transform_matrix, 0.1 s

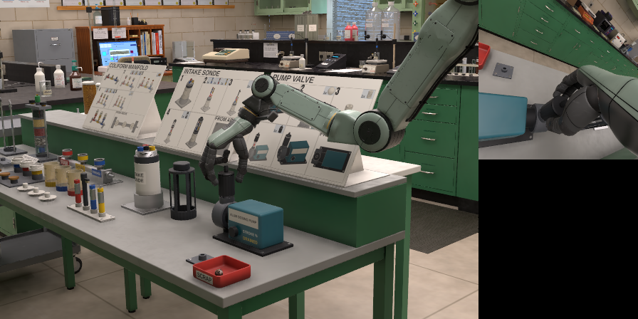R 700 99 160, 1 -1 -100, 64 77 0, 48, tips 20 22 149, 31 89 150, 8 90 150, -13 48 80. Base. Camera -402 1423 578, 61 -76 -21, -78 -62 -2
matrix: -0.769 0.639 0.007 0.700 0.639 0.769 -0.008 0.099 -0.010 -0.002 -1.000 0.160; gripper: 0.048; thumb: 0.020 0.022 0.149; index: 0.031 0.089 0.150; middle: 0.008 0.090 0.150; ring: -0.013 0.048 0.080
base: 0.000 0.000 0.000

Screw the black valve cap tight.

matrix: -0.934 0.357 -0.001 0.701 0.357 0.934 0.003 0.099 0.001 0.002 -1.000 0.161
